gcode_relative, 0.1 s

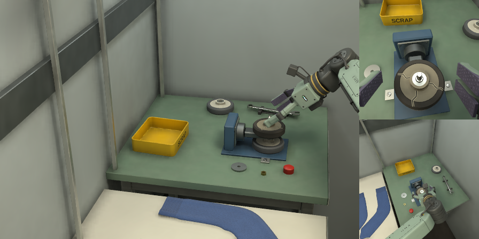R 676 -110 112, 72 -18 -67, -24 -97 0, 105. Camera 726 1209 766, 14 -88 -45, -99 -14 -3

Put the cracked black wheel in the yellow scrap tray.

G91 G1 X0.9 Y-0.1 Z-7.1
